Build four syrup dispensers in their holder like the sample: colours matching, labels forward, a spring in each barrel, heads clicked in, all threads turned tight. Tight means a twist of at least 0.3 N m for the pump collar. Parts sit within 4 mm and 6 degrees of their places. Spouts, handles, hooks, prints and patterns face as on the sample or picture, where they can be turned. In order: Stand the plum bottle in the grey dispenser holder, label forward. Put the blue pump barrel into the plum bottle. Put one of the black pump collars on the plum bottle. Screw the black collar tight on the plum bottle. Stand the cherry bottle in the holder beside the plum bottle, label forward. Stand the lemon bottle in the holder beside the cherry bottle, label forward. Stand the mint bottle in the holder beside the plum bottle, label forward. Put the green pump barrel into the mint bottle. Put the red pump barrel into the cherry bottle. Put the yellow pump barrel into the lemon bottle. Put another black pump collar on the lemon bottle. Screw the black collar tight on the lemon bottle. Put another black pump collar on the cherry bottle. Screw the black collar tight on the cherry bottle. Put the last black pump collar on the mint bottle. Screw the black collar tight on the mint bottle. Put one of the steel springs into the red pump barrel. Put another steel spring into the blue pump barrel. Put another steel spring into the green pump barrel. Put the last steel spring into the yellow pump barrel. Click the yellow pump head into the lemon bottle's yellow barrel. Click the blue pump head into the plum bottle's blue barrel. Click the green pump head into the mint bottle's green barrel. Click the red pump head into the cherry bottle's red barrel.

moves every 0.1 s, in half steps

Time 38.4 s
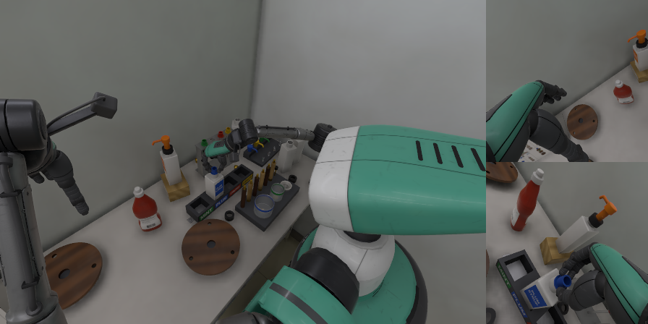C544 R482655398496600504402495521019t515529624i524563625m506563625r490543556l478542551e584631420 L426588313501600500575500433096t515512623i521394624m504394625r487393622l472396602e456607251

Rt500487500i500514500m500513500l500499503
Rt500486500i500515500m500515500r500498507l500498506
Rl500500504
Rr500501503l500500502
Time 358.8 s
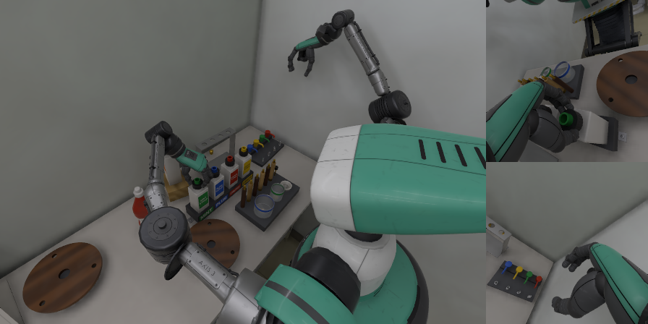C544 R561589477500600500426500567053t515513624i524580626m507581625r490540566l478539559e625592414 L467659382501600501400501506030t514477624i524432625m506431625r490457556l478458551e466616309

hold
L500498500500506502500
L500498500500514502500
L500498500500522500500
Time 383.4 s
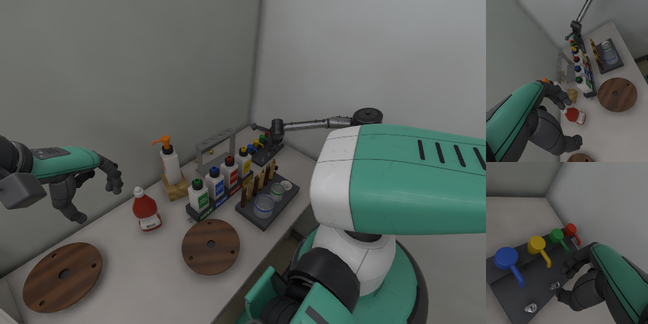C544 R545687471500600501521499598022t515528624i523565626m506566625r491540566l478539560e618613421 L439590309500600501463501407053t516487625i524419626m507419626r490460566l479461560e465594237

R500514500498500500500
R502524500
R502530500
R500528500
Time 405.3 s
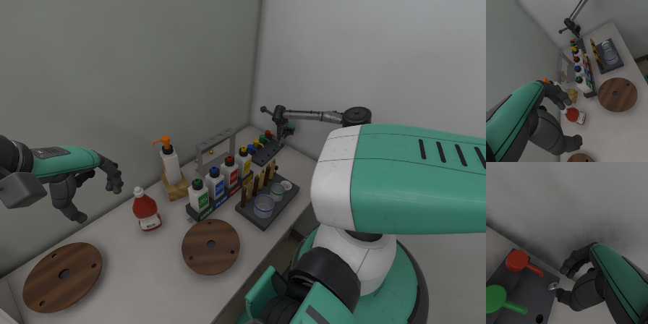C544 R563687494500600500567500574023t515527625i524566625m507566625r490540566l479539559e610614422 L439590310500600501463501407053t516487625i524419626m507419626r490460566l479461560e465593237

R500502500500500500500
hold
hold
R500506498500500502500
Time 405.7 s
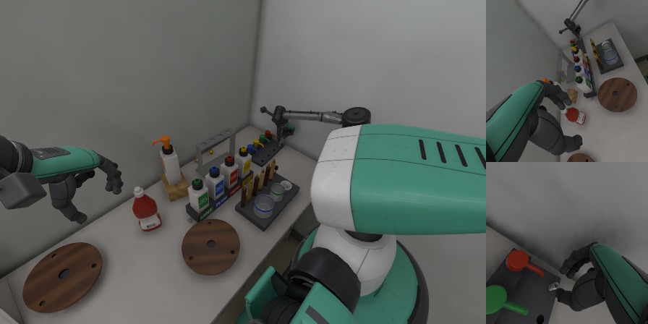C544 R563687494500600500567500574023t515527625i524566625m507566625r490540566l479539559e609614422 L439590309500600501463501407053t516487625i524419626m507419626r490460566l479461560e465593237

R500514498
R500524498
R498528498
R500526498
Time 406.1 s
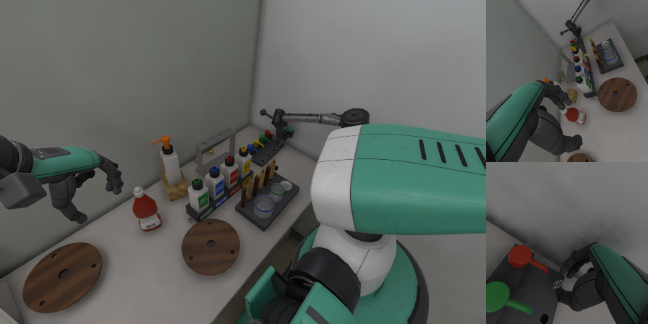C544 R563692493499600500567500574023t515527625i524566625m507566625r490540566l479539559e609616423 L439590309500600501463501407053t516487625i524419626m507419626r490460566l479461560e465593237

R500518500
hold
R500502500
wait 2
Rt500506500i500496500m500495500
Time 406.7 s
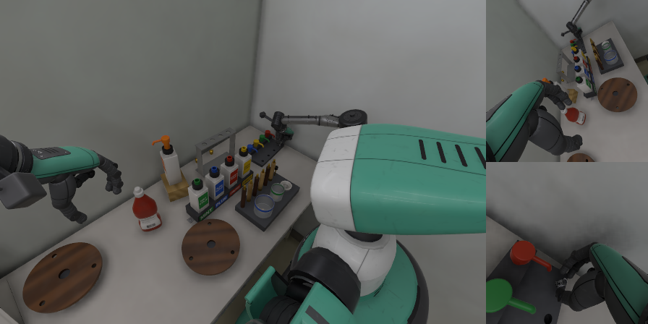C544 R563694493499600500567500574023t515527625i524566625m507566625r490540566l479539559e608617423 L439590310500600501463501407053t516487625i524419626m507419626r490460566l479461560e465593237

hold
Rt500505500i500496500m500495500
Rt500505500i500496500m500495500
Rt500505500i500496500m500495500
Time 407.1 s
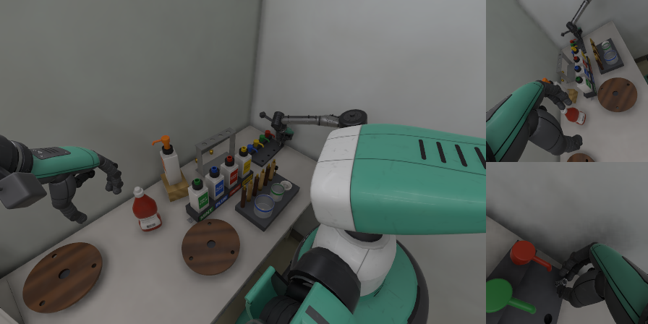C544 R562694493499600500567500574011t515534625i524561625m507560625r490540566l479539559e608617423 L439590310500600501463501407053t516487625i524419626m507419626r490460566l479461560e465593237

Rt500505500i500495500m500495500
Rt500505500i500495500m500495500
Rt500502499i500499500m500499500
Rt501507498i499499499m499498499r500501499l500500499
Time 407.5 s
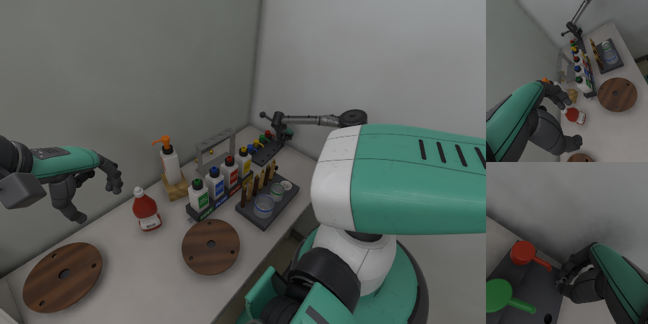C544 R562694493499600500567500574005t515536625i524557626m507556626r490540566l479539559e608617423 L439590309500600501463501407053t516487625i524419626m507419626r490460566l479461560e465593237

Rt501508497i499499499r500500497l501500497
R500492500t501508498i499496499m500497499
R500478500m500497498r500500497l501500497
R499454496t500506498r500500497
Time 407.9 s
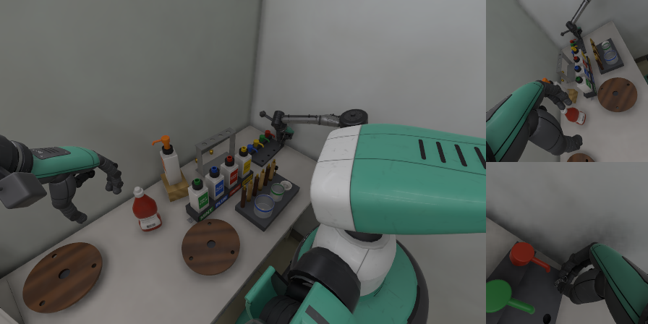C544 R562692493499600500567500574004t515538625i524558626m506556626r490540563l479539556e609616423 L439590310500600501463501407053t516487625i524419626m507419626r490460566l479461560e465593237

R494432491500498500500l500501498e516472497
R481420477500490500500
R467420458500480500500m500498499r499501498l500501499
R453428440500472500500
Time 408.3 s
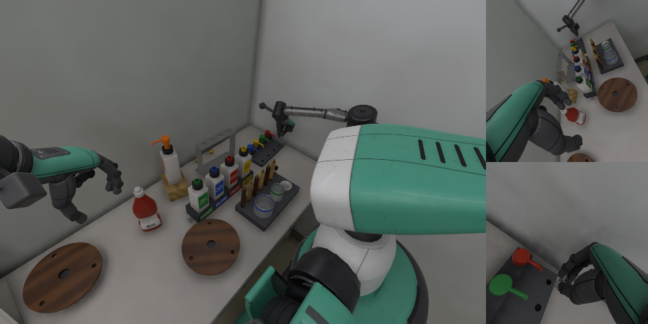C544 R559677488499600501561500579003t515538624i524558626m506555625r490540560l479540554e614611421 L439590310500600501463501407053t516487625i524419626m507419626r490460566l479461560e465593237

R443438430498468500500
R440446427498466500500e511480496
R440448427500466500500e505478495
R439446425500466500500e499478496
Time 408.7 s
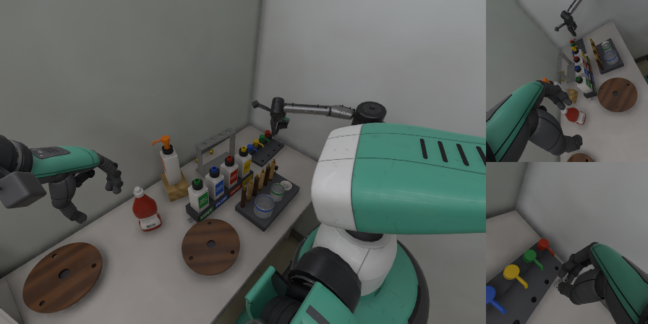C544 R546664474499600501540500592003t515538624i524558626m506555625r490541560l479540554e617606420 L439590310500600501463501407053t516487625i524419626m507419626r490460566l479461560e465593237

R439448425498464498500e493482497
R438446427498464500500e489482498
R438448427498466500500e485476497
R438444425500466500500
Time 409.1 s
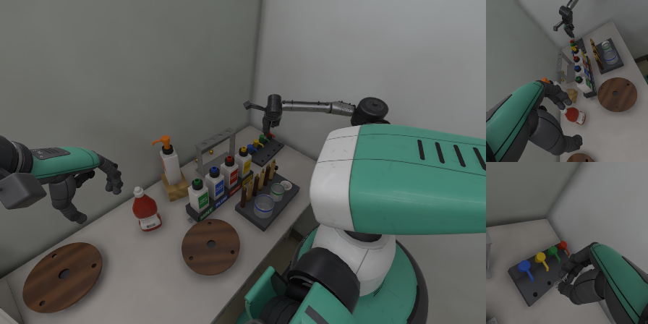C544 R533653458499600500515500599003t515538624i524558626m506555625r490541560l479540554e615602420 L439590310500600500463501407053t516487625i524419626m507419626r490460566l479461560e465593237

R439446425500464500500
R439446425498464500500
R439446425498466500500
R440456427500466500500i499495498m500498500r500501499l500500499e468472494
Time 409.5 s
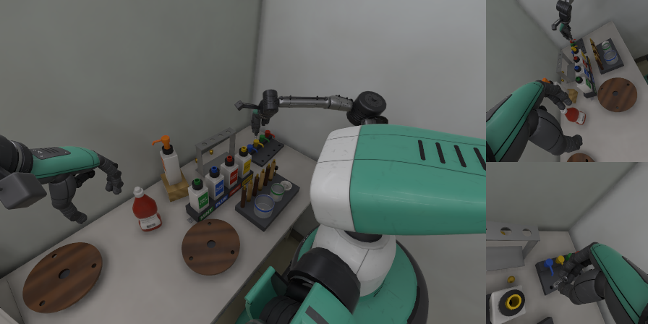C544 R520642442499600500490500599003t515538624i524558626m506555625r490541560l479540554e609597419 L440590309500600501463501407053t516487625i524419626m507419626r490460566l479461560e465593237

R440472429500466500500e466472493
R451496441498472500500
R472518465498484500500
R489524488498492502500
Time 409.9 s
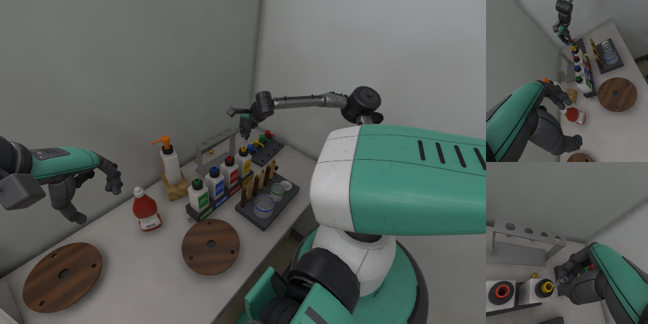C544 R510640430500600500470500596003t515538624i524558625m506555626r490541559l478540553e602594418 L439590309500600501463501407053t516487625i524419626m507419626r490460566l479461560e465593237

R498514498
hold
hold
hold
